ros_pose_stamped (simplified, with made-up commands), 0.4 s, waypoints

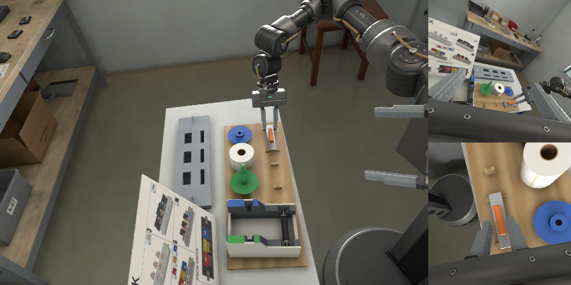R 301 -514 925, 20 42 -89, 90 -44 -1, 26. L 348 -91 1288, 59 -75 -29, -68 -66 31, 110. Camera 704 133 1738, -19 -63 -75, -90 42 -13
right_pose: {position: {x: 0.3014, y: -0.5140, z: 0.9251}, orientation: {x: -0.825, y: -0.512, z: -0.201, w: 0.130}}
right_gripper: {position: 0.0265}
left_pose: {position: {x: 0.3476, y: -0.0913, z: 1.2885}, orientation: {x: 0.771, y: -0.226, z: 0.486, w: 0.344}}
left_gripper: {position: 0.1100}

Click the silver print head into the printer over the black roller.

right_pose: {position: {x: 0.2993, y: -0.5189, z: 0.9241}, orientation: {x: -0.825, y: -0.512, z: -0.200, w: 0.130}}
left_pose: {position: {x: 0.3481, y: -0.0909, z: 1.2883}, orientation: {x: 0.771, y: -0.226, z: 0.486, w: 0.344}}
